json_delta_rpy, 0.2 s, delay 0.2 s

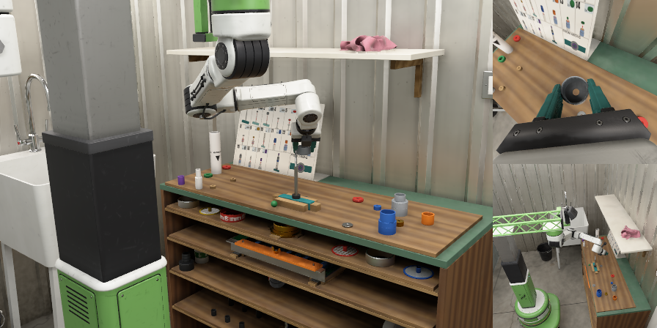R 803 169 180, 52 47 -71, 68 -74 0, 48. Base. Camera -636 -907 607, 70 66 -26, 68 -74 -3

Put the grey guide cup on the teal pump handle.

{"arm": {"position": {"x": -33.8, "y": -16.6, "z": 23.7}, "rotation": {"roll": 0.0, "pitch": -0.1, "yaw": -2.2}, "grip": 0.41}}
